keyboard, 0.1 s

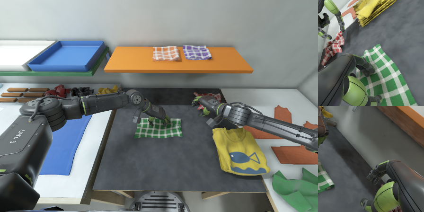R 204 503 415, -16 93 34, -42 -37 83, 39, tips 15 20 124, 23 74 125, 6 74 125, -9 41 66, -21 39 60. L -5 576 368, 0 100 0, -100 0 -3, 50, tips 15 -14 124, 24 -79 126, 6 -80 126, -10 -40 66, -22 -39 59. Base. Camera 610, 0 75 66, 100 0 0

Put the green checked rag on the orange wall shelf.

L> d1 f3
